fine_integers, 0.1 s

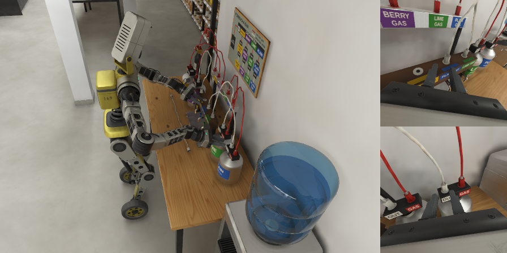R 514 -426 248, 92 -22 -34, -21 -98 6, 29. L 491 -28 239, 75 -56 -35, -61 -79 -4, 29. Base. Camera 65 -1419 1321, 19 72 -67, 97 -22 4
51440,-42641,24833,24291,-2055,17010,2945,49090,-2756,23864,21951,-7812,15509,2946,0,0,0

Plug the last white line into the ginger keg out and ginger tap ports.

50916,-42409,24881,24952,-240,16007,2945,48182,33,23817,22548,-9032,14587,2946,13,2,-1
